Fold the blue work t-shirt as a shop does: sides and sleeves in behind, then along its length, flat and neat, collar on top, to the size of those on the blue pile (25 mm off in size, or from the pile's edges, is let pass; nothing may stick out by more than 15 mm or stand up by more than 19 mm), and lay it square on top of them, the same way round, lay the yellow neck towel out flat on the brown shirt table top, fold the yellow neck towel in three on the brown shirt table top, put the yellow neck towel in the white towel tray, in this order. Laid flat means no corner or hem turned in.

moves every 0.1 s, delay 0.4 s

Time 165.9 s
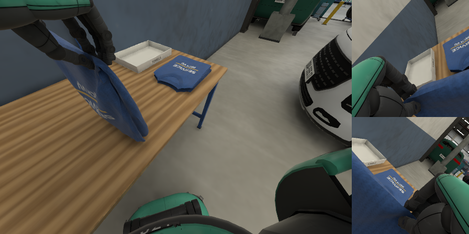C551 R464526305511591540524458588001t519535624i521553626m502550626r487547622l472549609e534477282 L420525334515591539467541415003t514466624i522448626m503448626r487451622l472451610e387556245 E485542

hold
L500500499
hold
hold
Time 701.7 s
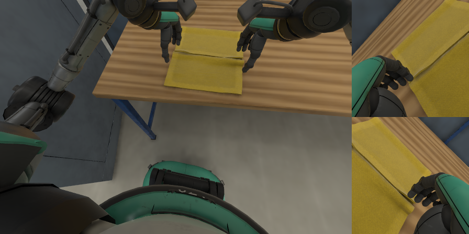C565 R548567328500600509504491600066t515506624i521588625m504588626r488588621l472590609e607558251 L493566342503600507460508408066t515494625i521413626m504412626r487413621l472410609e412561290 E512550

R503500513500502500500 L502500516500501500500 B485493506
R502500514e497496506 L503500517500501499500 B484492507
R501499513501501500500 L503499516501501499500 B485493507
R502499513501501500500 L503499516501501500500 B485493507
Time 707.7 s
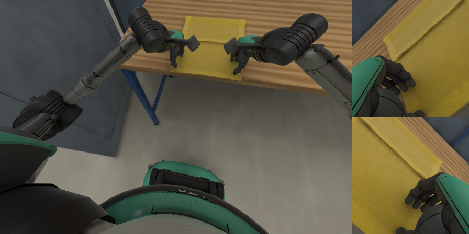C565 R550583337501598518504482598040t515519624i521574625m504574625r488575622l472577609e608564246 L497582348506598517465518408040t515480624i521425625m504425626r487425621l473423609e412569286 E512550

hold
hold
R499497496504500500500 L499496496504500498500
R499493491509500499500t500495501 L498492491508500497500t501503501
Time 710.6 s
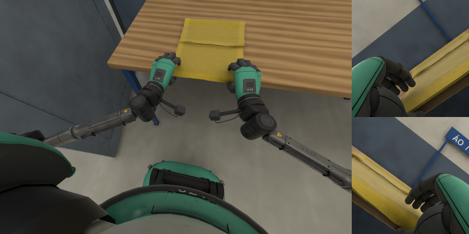C565 R544587328503567574503426567041t515519625i521574625m504574625r488575622l472577609e609575223 L495586338526567570477574437040t515481625i521425625m504425626r487425621l473423609e396576260 E512550

R509494498 L500495500
R512497497 L500495500
R512498497 L500496499
R510499497e509490496 L500497499
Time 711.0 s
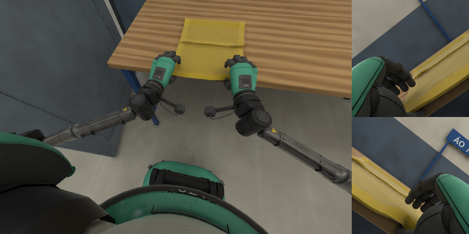C565 R542584329503567574503426567041t515519625i521574625m504574625r488575622l472577609e609575224 L495584338526567570477574437040t515481625i521425625m504425626r487425621l473423609e396575261 E512550

R507499498
hold
hold
hold
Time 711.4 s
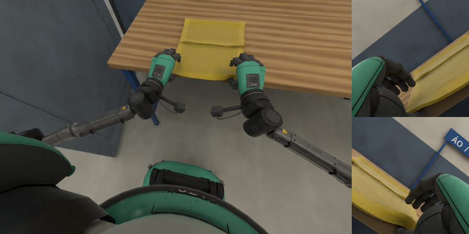C565 R547583328503567574503426567041t515519625i521574625m504574625r488575622l472577609e612571221 L495582338526567570477574437040t515481625i521425625m504425626r487425621l473423609e395575261 E512550

Lt500494500i500505500m500506500r500505500l500505500
R500500499 L500501499
R499500498 L500501498t500493500i500505500m500506500l500505500
L499500498t500494500i500505500m500506500r500505500l500505500
R499499498 L499500498t500494500i500505500m500506500l500505500
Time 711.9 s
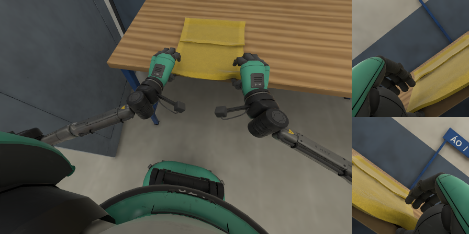C565 R548583327503567574503426567041t515519625i521574625m504574625r488575622l472577609e613570221 L495582338526567570477574437038t515480625i521426625m504426626r487426621l472424609e395575261 E512550

R500499497 L499500498t500494500i500505500m500506500r500504500l500505500
R500499497 L499501497t500494500i500505500m500506500r500504500l500505500
R499499497 Lt500494500i500505500m500506500r500504500l500505500
L500501498t500494500i500505500m500506500r500504500l500505500
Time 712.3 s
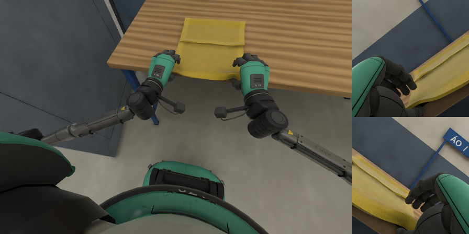C565 R548583327503567574503426567041t515519625i521574625m504574625r488575622l472577609e613570221 L495582338526567570477574437023t515472625i521433625m504435626r487433621l472431609e395575261 E512550

R500500498 L499500498t500494500i500506500m500506500r500505500l500505500
R500499497 L499500497t500494500i500506500m500506500r500505500l500505500
R499499497 L499501498t500493499i500506499m500506499r500505500l500505500
R499499498 L499502498t500492499i500506500m500507499r500505500l500505500
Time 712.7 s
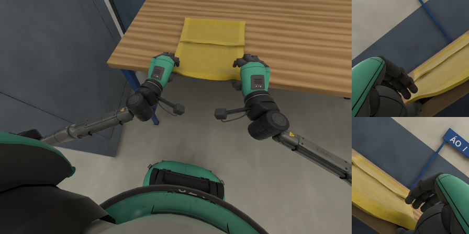C565 R548582326503567574503426567041t515519625i521574625m504574625r488575622l472577609e613569220 L494583337526567570477574437009t515465625i521439626m504442626r487437621l472437609e395575260 E512550

R499500498 L499502498t500494499i500506499m500508498r500505500l500505500
R500500498 Lt500496499i500507499m500503498r500505500l500505500
R500499498 L500501499t500493498m501505498r500506500l500506500
R500499499 L500501499t502477492i499512496m501509496r500507500
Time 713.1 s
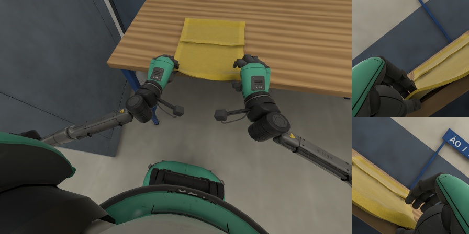C565 R547582325503567574503426567041t515519625i521574625m504574625r488575622l472577609e613569220 L494583336526567570477574437002t515462626i521444626m504445627r487443621l472443609e394574259 E512550

Lt504462482i498519491m501514493
Lt506452472i498525487m501517491
Lt506452472
hold
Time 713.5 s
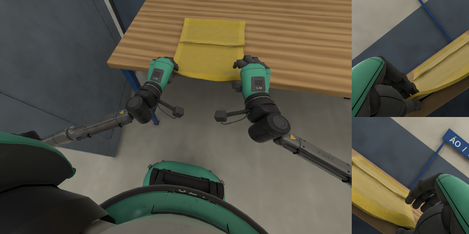C565 R547582324503567574503426567041t515519625i521574625m504574625r488575622l472577609e614569219 L494583335526567570477574438001t515463626i521447626m504446627r487450622l472450609e394575259 E512550

hold
hold
hold
R500503500
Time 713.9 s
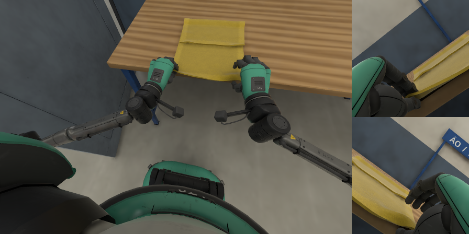C565 R547582324503567574503426567041t515519625i521574625m504574625r488575622l472577609e614569219 L494583335526567570476575438000t516461626i521447626m506446627r487453621l472451609e394575259 E512550

R499506502
R499506505
R500503508
R501500508
R502498507
R502495504
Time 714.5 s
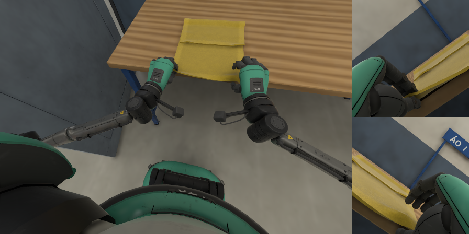C565 R547584325503567574503426567041t515519625i521574625m504574625r488575622l472577609e613570220 L494583335526567570476575438000t516461626i521447626m506446627r487453621l472451609e394575259 E512550

R500493501
R500495500
hold
hold
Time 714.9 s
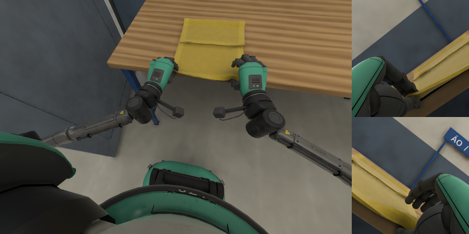C565 R548584328503567574503426567041t515519625i521574625m504574625r488575622l472577609e612571221 L494583335526567570476575438000t516461626i521447626m506446627r487453621l472451609e394574259 E512550

hold
Rt500504500i500497500m500497500r500497500l500498500
R500500499t500506500i500495500m500495500r500495500l500496500
R500500498t500506500i500495500m500495500r500495500l500496500
R500500498t500501499i500495500m500495500r500495500l500496500
R500500498i500495500m500495500r500495500l500495500
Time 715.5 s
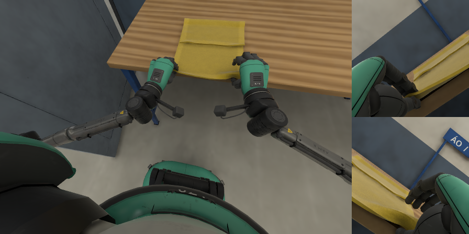C565 R548582328503567574503426567040t515519625i521574625m504574625r488574622l472577609e612570221 L494583335526567570476574438000t516461626i521447626m506446627r487453621l472451609e394575259 E512550

R500500498i500495500m500495500r500495500l500495500
R500500497i500494500m500495500r500495500l500495500
R500500497i500494500m500495500r500495500l500495500
R500501498i500494500m500495500r500495500l500494500
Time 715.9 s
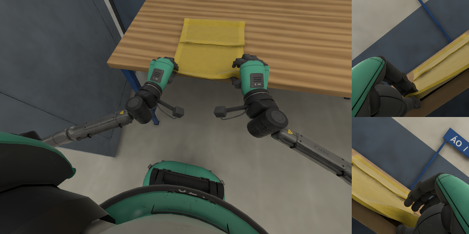C565 R548582327503567574503426567029t515523624i521567626m504567625r488568622l472571609e613570221 L494583335526567570476574438000t516461626i521447626m506446627r487453621l472451609e394575259 E512550

R499502498i500494500m500495500r500495500l500494500
R499503498i500494500m500495500r500495500l500494500
R500502498i500494500m500495500r500495500l501494500
R500502498i500494500m500495500r500495500l501494500
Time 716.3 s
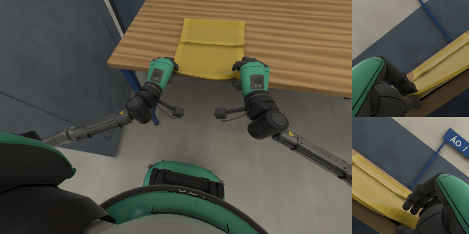C565 R548583326503567574503426567023t515522624i521560626m504561625r488562622l472565609e613570220 L494583335526567570476574438000t516461626i521447626m506446627r487453621l472451609e394575259 E512550

R500502498i500493499m500495500r500495500l500494500
R500502498i500493498m500495500r500495500l500494500
Rm500494500r500495500l500494500
Rt500501500m500494500r500495500
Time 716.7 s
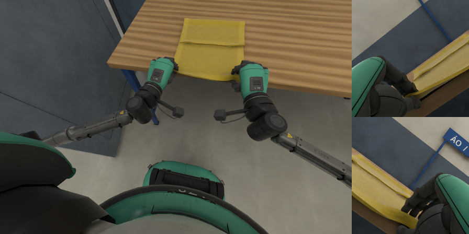C565 R548584325503567574503426567017t515522624i521554626m504555626r488556622l473557610e613570219 L494583335526567570476574438000t516461626i521447626m506446627r487453621l472451609e394575259 E512550

Rt501519496i499493497m500496497r500496500
Rt503535489i498485493m501493495
Rt505544480i497479488m501490492
Rt505539481i497477487m501490494
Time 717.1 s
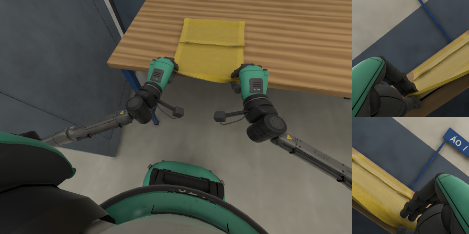C565 R548584325503567574503426567012t515521624i521547624m504549626r488549622l472550610e613570219 L494583335526567570476574438000t516461626i521447626m506446627r487453621l472451609e394575259 E512550

Rt505538481m500489494
Rt505538481m500488494
Rm501487494 L500500500
R500499500498500499500t505539481 L500497500499500501500
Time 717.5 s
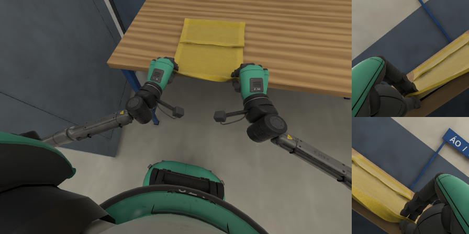C565 R548584325503567575503425566001t515532623i521548625m505548624r488547622l472549610e613570219 L494583335526567570476575438000t516461626i521447626m506446627r487453621l472451609e394575259 E512550

R501495500497500499500t505539480 L501493501497500501500
R501490501495500500500 L501488503496500501500
R502485503494500500500t506540480e504491510 L501483504495500502500
R502481505492500500500e504489515 L501480506492500503500
R502480507489500501500e503489520 L502479509490500504500i498525487
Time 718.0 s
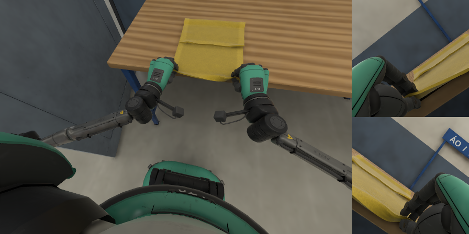C565 R548583325503568574503426568000t515533623i521549625m504547625r488547622l472549610e613570219 L494583335526568569476574437000t516461626i521447626m506446627r487453621l472451609e394574260 E512550

R502480510487500501500e500490524 L503480511488500504500
R502481512486500501500t506540479 L503481512487500505500
R502483512486500501500 L502482512487500505500
R502485512486500500500 L502485512487500505500
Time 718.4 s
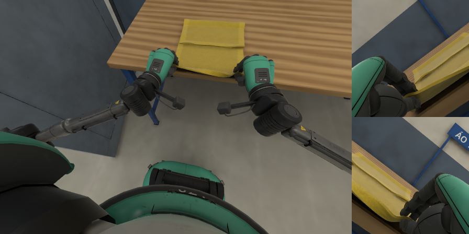C565 R548577326503575566503434575000t515533623i521549625m503547625r488547622l472549610e615566226 L494576337523575562474566430000t515461626i521447626m506446627r487454621l472451609e396572267 E512550

R502487512486500500500 L503487512487500505500
R502488513486500501500 L503488513487500505500
R502490512487500501500 L503490512488500504500e517489522
R502492511489500501500 L503492511489500504500
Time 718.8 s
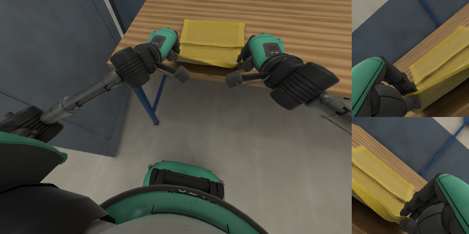C565 R549570331502587550504450587000t515533624i521549625m503547625r488547622l472549610e613563237 L495569342517587547470550419000t516461626i521447626m506446627r487454621l472451609e403569279 E512550

R501495508491500501500 L502495508492500503500
R501497506494500500500 L501497506494500502500
R501498503497500500500 L500498503
hold
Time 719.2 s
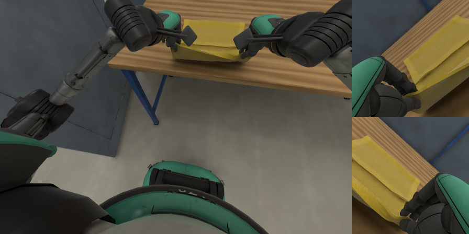C565 R550566336502595532505468595000t515533624i521548625m504546625r488547622l472549610e610560247 L496565346511595530467532411000t516461626i521448626m506446627r487454621l472451609e410565288 E512550

L500500500500500500500
L500500500
hold
B503500500
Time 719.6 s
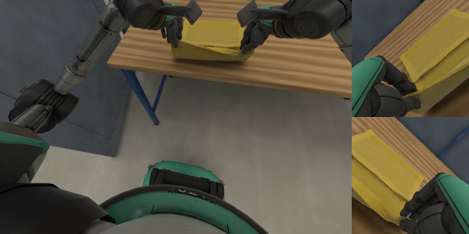C565 R551565337501597524505476597000t515533624i521548625m504546625r488547622l472549610e608559250 L497564348509597523466524409000t516461626i521448626m506446627r487454621l472451609e413564290 E512550

B509500500
B515500500
B521500500
B526500500
B530500500
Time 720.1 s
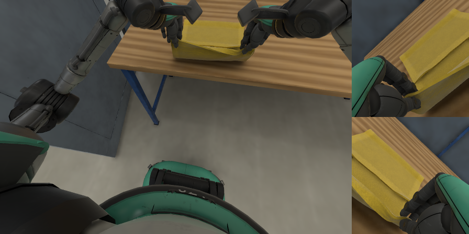C565 R551565338501597525505475597000t515533624i521548625m504546625r488547622l472549610e608559252 L497564348509597523466525409000t516461626i521448626m506446627r487454621l472451609e413564292 E512550

B532500500
B535500500
B537500500
B537500500
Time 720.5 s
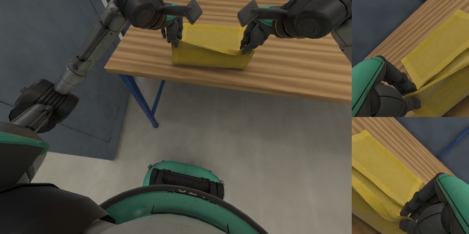C565 R551565338501597524505476597000t515533624i521548625m504546625r488547622l472549610e609559252 L497564348509597523466524409000t516461626i521448626m506446627r487454621l472451609e413564292 E512550

B535500500
B533500500
B531500500
B527500500
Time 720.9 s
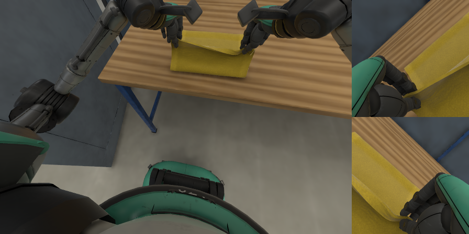C565 R551565338501597524505476597000t515533624i521548625m504546625r488547622l472549610e609559252 L497564348509597523466524409000t516461626i521448626m506446627r487454621l472451609e413564292 E512550

B522500500
B516500500
B510500500
hold
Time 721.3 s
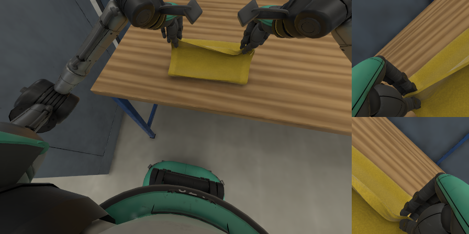C565 R551565338501597524505476597000t515533624i521548625m504546625r488547622l472549610e608559252 L497564348509597523466524409000t516461626i521448626m506446627r487454621l472451609e413564292 E512550

hold
hold
hold
hold
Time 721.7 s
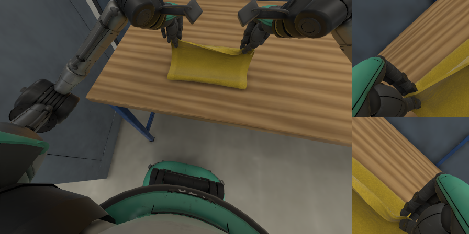C565 R551565337501597524505476597000t515533624i521548625m504546625r488547622l472549610e608559250 L497564348509597523466524409000t516461626i521448626m506446627r487454621l472451609e413563290 E512550

R500501503498500500500 L501501503498500501500
R501502505495500500500 L501502505495500502500
R501503507492500501500 L502503508493500503500
R502505510490500501500 L502505511491500504500
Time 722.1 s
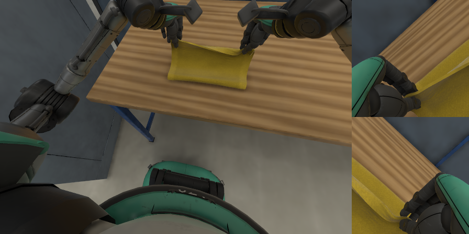C565 R551565338501597524505476597000t515533624i521548625m504546625r488547622l472549610e608559250 L497564348509597523466524409000t516461626i521448626m506446627r487454621l472451609e413564290 E512550

R502506512488500500500 L503507514489500504500
R502507513487499500500 L503508515487500505500
R502507513486499501500 L503508515487500505500
R502508512486500501500 L503508514488500505500
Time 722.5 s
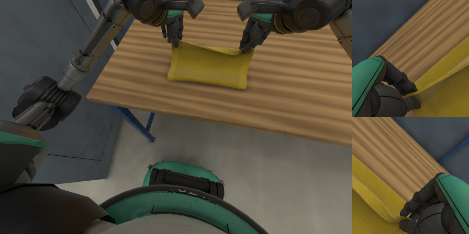C565 R551567340500599516505484599000t515533624i521548625m504546625r488547622l472549610e606558255 L497565351506599515465516408000t516461626i521448626m506446627r487454621l472451609e417562294 E512550

R502509511486500501500 L503508513488500505500
R502509511486500500500 L502509513487500505500
R502509512487500500500 L503510513487500505500
R502510511487500501500 L503510512488500505500
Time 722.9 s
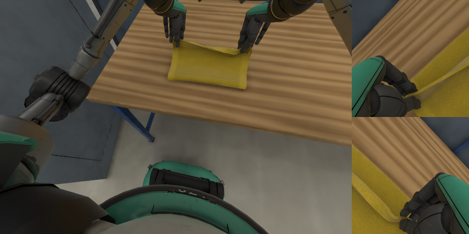C565 R552570344499600496504504600000t515533624i521548625m504546625r488547622l472549610e600555263 L498569356499600496465496406000t516461626i521448626m506447627r487454621l472451609e426559299 E512550

R502510509488500501500 L502509510489500505500
R501508508489500500500 L502508509490500504500
R501506506491500500500 L501507507492499503500
R500504505494500500500 L501505505495499502500
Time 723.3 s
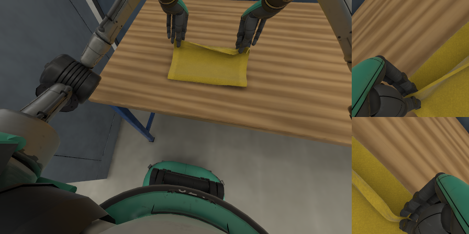C565 R553574349499597475504525597000t515533624i521548625m504546625r488547622l472549610e593552270 L499573361491597477466475409000t516461626i521448626m506447627r487454621l472451609e435554303 E512550

R500503502 L501502503498500501500
L500500501
hold
hold
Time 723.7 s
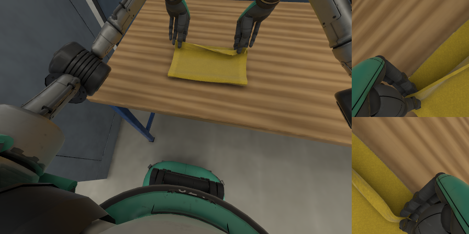C565 R553577351498592461504540592000t515533624i521548625m504545625r488547622l472549610e587549275 L500576364487592463468461414000t515461626i521448626m506447627r487454621l472451609e442550305 E512550

R500499500
hold
hold
L499500500
